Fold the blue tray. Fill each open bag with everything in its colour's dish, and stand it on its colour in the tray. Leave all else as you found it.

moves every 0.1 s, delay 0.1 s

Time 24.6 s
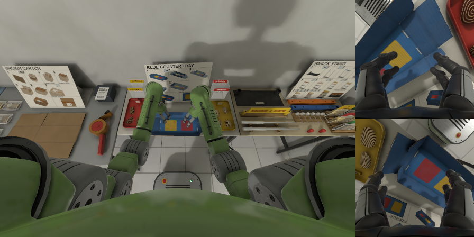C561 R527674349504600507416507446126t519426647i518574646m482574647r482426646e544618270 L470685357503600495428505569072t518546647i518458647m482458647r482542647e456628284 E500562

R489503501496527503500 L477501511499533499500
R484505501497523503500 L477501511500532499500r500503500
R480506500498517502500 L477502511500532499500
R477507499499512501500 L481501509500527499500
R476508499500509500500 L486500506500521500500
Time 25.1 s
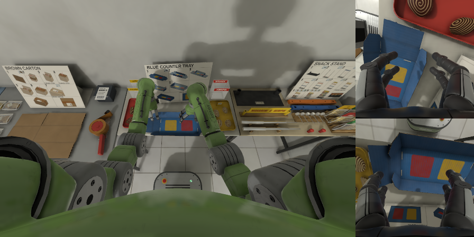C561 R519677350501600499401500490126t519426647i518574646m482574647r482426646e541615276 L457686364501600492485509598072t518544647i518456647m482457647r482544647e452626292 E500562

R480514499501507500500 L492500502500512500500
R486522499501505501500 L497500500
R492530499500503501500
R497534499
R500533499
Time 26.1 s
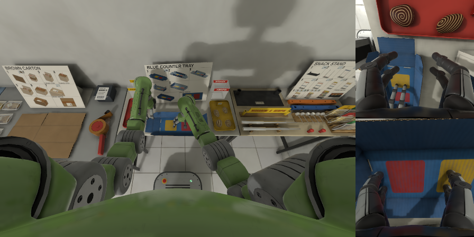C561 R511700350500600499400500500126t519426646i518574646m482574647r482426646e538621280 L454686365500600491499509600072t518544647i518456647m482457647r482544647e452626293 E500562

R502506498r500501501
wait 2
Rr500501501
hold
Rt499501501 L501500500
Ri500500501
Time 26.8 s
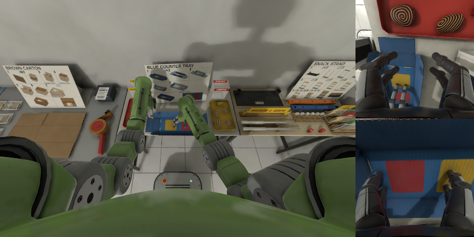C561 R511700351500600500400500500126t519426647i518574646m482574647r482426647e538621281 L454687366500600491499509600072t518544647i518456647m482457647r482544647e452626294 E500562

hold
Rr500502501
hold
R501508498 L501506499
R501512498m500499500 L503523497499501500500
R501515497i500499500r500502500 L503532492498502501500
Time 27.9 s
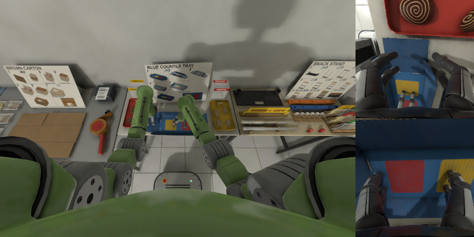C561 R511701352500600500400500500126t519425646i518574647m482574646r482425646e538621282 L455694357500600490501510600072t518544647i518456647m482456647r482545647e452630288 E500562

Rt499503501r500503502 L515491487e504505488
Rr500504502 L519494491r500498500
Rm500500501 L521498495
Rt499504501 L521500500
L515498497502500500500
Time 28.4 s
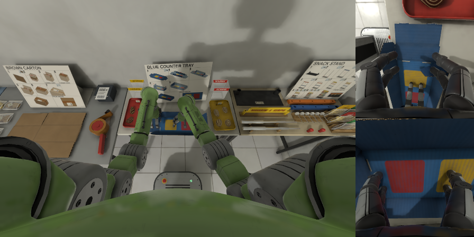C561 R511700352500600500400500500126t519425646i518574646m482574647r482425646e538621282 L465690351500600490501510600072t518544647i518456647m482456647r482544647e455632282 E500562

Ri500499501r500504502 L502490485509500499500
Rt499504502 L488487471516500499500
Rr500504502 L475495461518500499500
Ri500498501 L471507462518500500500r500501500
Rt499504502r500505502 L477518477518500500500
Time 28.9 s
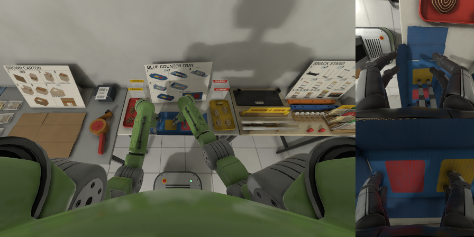C561 R511700352500600501400500500126t519425646i518575646m482575647r482425647e537621282 L460687339501599513500487599072t518544647i518456647m482456647r482543647e452637260 E500562

Rm500499500 L486520495517500500500
Rt499505502 L494514514514500501500
L498504524510500501500
Rm500498500 L501495526
Rm500498501 L505490523502500500500
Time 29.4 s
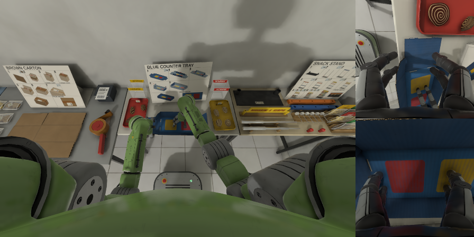C561 R511700352500600500400500500126t518425647i518575646m482574646r482426647e537621283 L455692342500593537501463593072t518544647i518456647m482455647r482544647e450640243 E500562

Rr500505501 L511489520
Rt499505502 L515491517
Ri500497501 L519494512
Rr500505502 L520497507m500502500
L520500503
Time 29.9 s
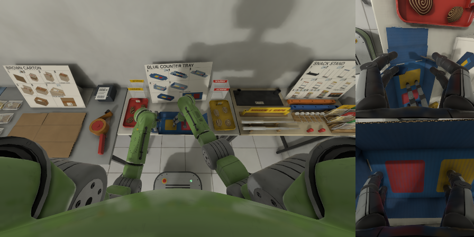C561 R511700352500600500400500500126t518425646i518575646m482574646r482426646e537621282 L461687349500593538501462593072t518544647i518456647m482455647r482544647e451640250 E500562

R502513495t499506502i500497502 L514501499500500502500
R502509490 L500500495500500507500
R501506486 L487499492500500512500
R501506484 L482498490500500514500
R501506484m500497501 L480499485500500514500
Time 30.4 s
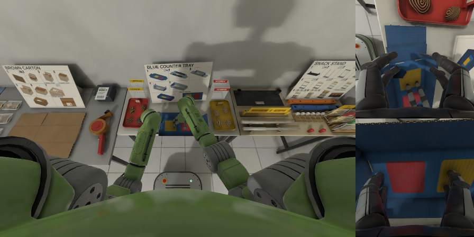C561 R511700348500600500400500500126t517427647i518575647m482575646r482427647e538621278 L462687345489592538505463593072t518544647i518456647m482457647r482544647e451640248 E500562

R501506481t501504501 L476502477501500514500m500499500
R501506479i500496501m500496501r500503501 L473505471501500514500
R502507478499499500500 L472506469501500515500
R502508480t502503501r500502501 L476513472501500513500
R502512484 L487531483
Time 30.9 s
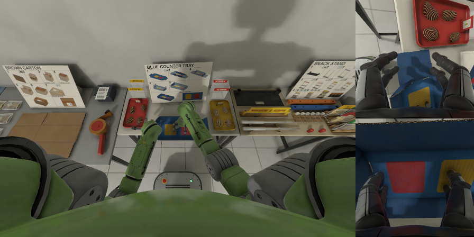C561 R511700341500600501400500499126t517427647i518575646m482574646r482427647e540622272 L448689333466586539515464592072t518544647i518456647m482456647r482544647e447639237 E500562

R501515489i500495502m500497502r500502501 L496539497
Rm500497502r500502501 L500525514
R503514492 L501504522
R503509492 L501487515
R503507494t502504502 L501477506500500499500
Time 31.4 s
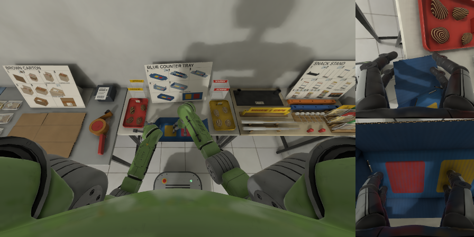C561 R511700340500600501400500499126t518426646i518574646m482574647r482426647e541623270 L446699336463584539516465592072t518544647i518456647m482456647r482544647e447640237 E500562

R502506501499500500500i500495502 L502470505501499497500m500501500
R502506507 L504468508500499493500
R502506513 L507469513500500489500
R502506517m500497501r500502501 L509475517500500487500m500502500
R502506517t499503501 L511483518500500487500
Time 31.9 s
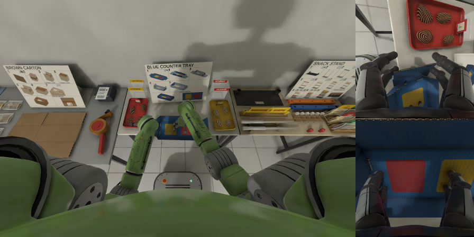C561 R511700344500600500400500499126t520427647i518574646m482574647r482426647e540622274 L448684341473588540511462592072t518544647i518456647m482455647r482544647e449639242 E500562

R501506516i500495502 L512488518499500487500m500503500
R501506515t498503502 L512490516499500487500
R501506514 L512490516500500488500
R502506514t497503502 L514493515500500491500
R502507515t497503501m500499501 L517495516500500494500
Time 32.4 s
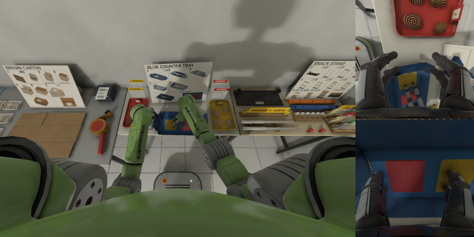C561 R511700352500600500400500499126t520426647i518574647m482573647r482426647e538621282 L455678349494592539503461592072t518544647i518456647m482456647r482544647e451638250 E500562

R502507515m500499500 L518496516500500495500
R502506515t498503500 L521498516500500496500
R501506515 L528501516
R501508512 L534506513500500499500
R501512506 L535511507
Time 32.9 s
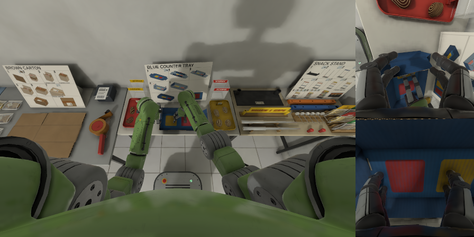C561 R511700361500600500400500499126t518426646i518574647m482573647r482426647e535618291 L469678358499592539500461592072t518544647i518456647m482457647r482544647e453637260 E500562

R502515500r500503501 L526506501497500499500m500499500
Rm500499501 L508485499490500499500m500499500
R502512497m500500501 L495473502483500500500m500498500e507488535
R501503497 L494483507481500500500e507486543
R501489497t500504501r500504501 L498498510481500500500
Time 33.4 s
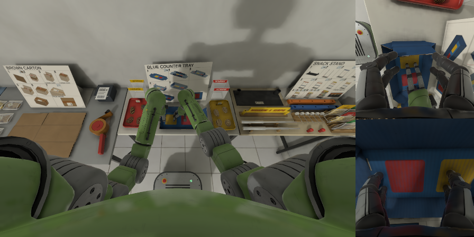C561 R511700362500600500400500499126t517426646i518574647m482574647r482426647e535618292 L474673359500598521500479598072t518544647i518456647m482457647r482544647e457634274 E500562

R500470498i500496501 L501503509481500500500
R499454498t501499500i500501500r500500499 L501501505485500500500
R498449496t501497499i500503498m500500499r500497499e501489496 L501498500493500500500
R499453496i500504498e500489499 L500498497498500500500
R499464498i500502499m500501499e499488502 L500499498e500498502
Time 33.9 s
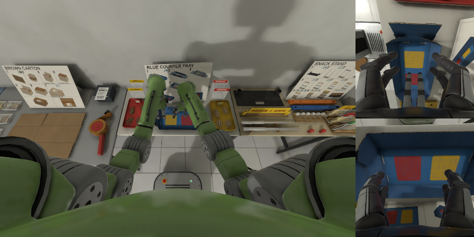C561 R510682360500600501400500499126t518427647i518572647m482573647r482427647e536614287 L474674359500600500500500600072t518544647i518456647m482456647r482544647e458627285 E500562

R499477500t500499500 Le500502503
R500490500i500501500
hold
hold
hold
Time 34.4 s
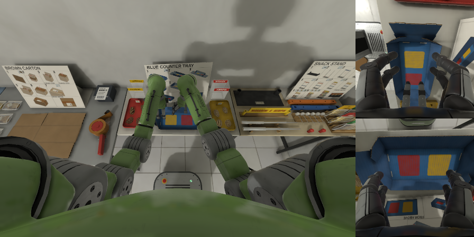C561 R510674360500600500400500499126t518426646i518574646m482574646r482426646e536611287 L474674360500600500500500600072t518544647i518456647m482456647r482544647e458628286 E500562

hold
hold
R500499498 L500499498
R501498497
hold
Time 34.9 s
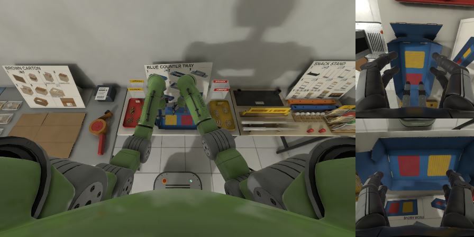C561 R510674360500600500400500499126t518426646i518574646m482574646r482426646e536611287 L474674360500600500500500600072t518544647i518456647m482456647r482544647e458628286 E500562

R500499497
hold
hold
Lt500501500m500499500
Lt500510500i500491500m500490500r500509500
Lt500529497i500471497m500471497r500529497
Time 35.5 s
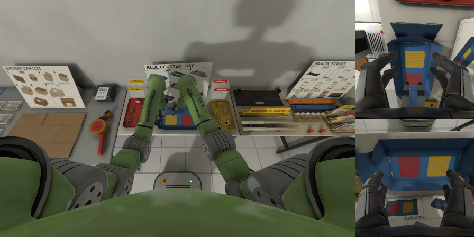C561 R510674359500600500400500499126t518426646i518574646m482574646r482426646e536611287 L474674360500600500500500600072t518544647i518456647m482456647r482544647e458628286 E500562

Lt500546488i500453489m500453489r500546490
Lt500545481i500452482m500453482r500546483
Lt500528484m500468483r500532483
Lt500513490i500485490m500485490
Lt500508494
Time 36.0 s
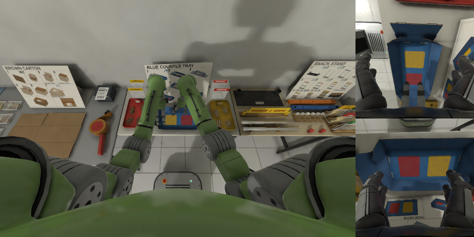C561 R510674359500600500400500499126t518426646i518574646m482574646r482426646e536611287 L474674360500600500500500600126t518593634i518403633m482403633r482596633e458628286 E500562

Lt500505494
Lt500501498
hold
R506500499t500506500i500494500m500494500r500506500 L504502498
R516500498t500512500i500488500m500489500r500512500 L511507498
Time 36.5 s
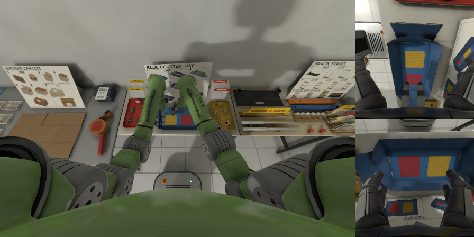C561 R510674359500600500400500499126t518426646i518574646m482574646r482426646e536611287 L474674360500600500500500600126t518601627i518398629m482398629r482601629e458628286 E500562

R530500497t500512500i500488500m500488500r500512500 L517513499
R543500497t500509500i500489500m500489500r500511500 L518520500
R552500497t500506500i500489500m500489500r500511500 L514525499
R559501496t500505500i500488500m500489500r500512500 L506527499
R562502496t500505500i500489500m500489500r500511500 L501527499
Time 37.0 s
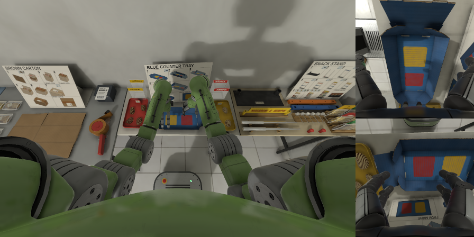C561 R527674359500600500400500499100t518441647i518557647m482557647r482443647e543613283 L481683360500600499500501600126t518601627i518398629m482398629r482601629e461629286 E500562

R562504497t500506500i500488500m500489500r500512500 L499527499
R557510498500501499500t500508500i500488500m500488500r500512500 L499526499
R548516499t500509500i500488500m500488500r500512500 L500522499
R534520499t500509500i500488500m500488500r500512500 L500516498
R519522499t500509500i500488500m500488500r500512500 L500507499
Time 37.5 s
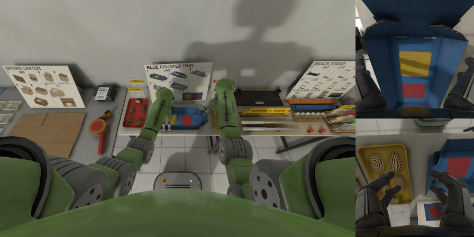C561 R560679358499600500400499500069t518453647i518538647m482538647r482462647e553617281 L481698359500600499500501600126t518601627i518398629m482398629r482601629e461631285 E500562

R507517499t500509500i500488500m500488500r500512500
Rt500511500i500488500m500488500r500511500
Rt500512500i500495500m500494500r500506500
R499499500t500512500i500496500m500495500r500504500 Lr500502499
Rt500506500
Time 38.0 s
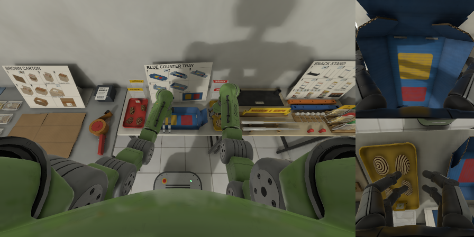C561 R563685358500600500400500500040t518468647i518523647m482524647r482477647e553618282 L481699360500600500500500600126t518601627i518397629m482397628r482601629e461632285 E500562

Rt500508498i500485496m500485496r500514496
Rt500503500i500499500m500499500r500501500 Lr500499501
Rt500505499i500495499m500496499r500505499
R499499499t500502501i500506502m500506502r500494502 L499499500
Ri500504501m500504501r500496501
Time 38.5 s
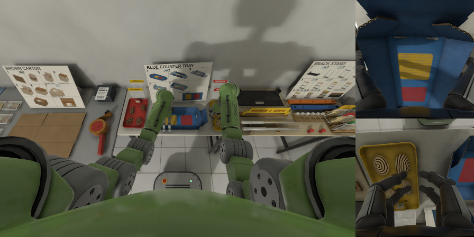C561 R563685358500600500400500500023t518478646i518517646m482517646r482483646e553618282 L481699360500600500500500600126t518601627i518397629m482397628r482603628e460632285 E500562

R499499500
hold
hold
hold
Lt500496503i500504503m500504503r500495503
Lt500488510i500513510m500513510r500486510
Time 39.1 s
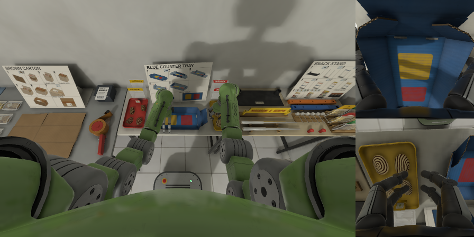C561 R563685359500600500400500500025t518479647i518521647m482521647r482479647e553618282 L481699360500600500500500600126t518601627i518397629m482398628r482603628e460632285 E500562

Lt500479516i500522515m500522515r500478515
Lt500478515i500526516m500526516r500475515
Lt500483511r500480512
R499500500 Lt500488506i500517509m500517509
L499507499t500492504i500516508m500515508r500490505
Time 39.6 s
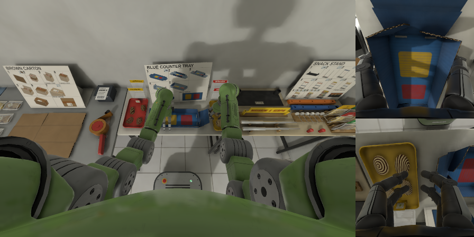C561 R563685359500600500400500500025t518479647i518521647m482521647r482479647e553618283 L481697361500600500500500600126t518578644i518416642m482417642r482580644e461631287 E500562

Lt500494503i500513506m500512506r500492504
Lt500496502m500510505
Rr500513498 Lt500496501i500509503m500509504r500495502
Rr500517494 Lm500510504r500494502
Rr500517494 Li500508503
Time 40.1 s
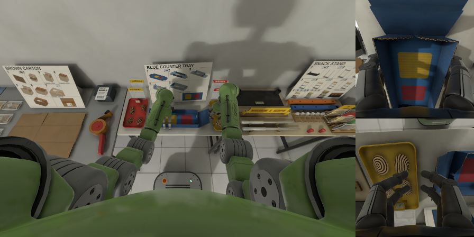C561 R563685359500600500400500500025t518479647i518521647m482521647r482489645e553618282 L481698360500600499500501600126t518574646i518427647m482424646r482575646e461631286 E500562

Rr500516492
Rr500515491 Lm500510503r500494502
Rr500515491 Li500506503r500494502
Rr500514490 Lr500494502
Rr500513489 Lr500494502
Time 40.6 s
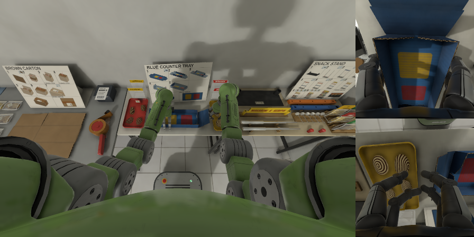C561 R563685359500600500400500500026t518479647i518521647m482521647r482511632e553618282 L481698360500600499500501600126t518574646i518425647m482427647r482574646e461631286 E500562

Rr500509491
Rr500506492 Lm500507503
Rr500503494 Li500508503
Rr500502494 Lt500497502
Rr500501495
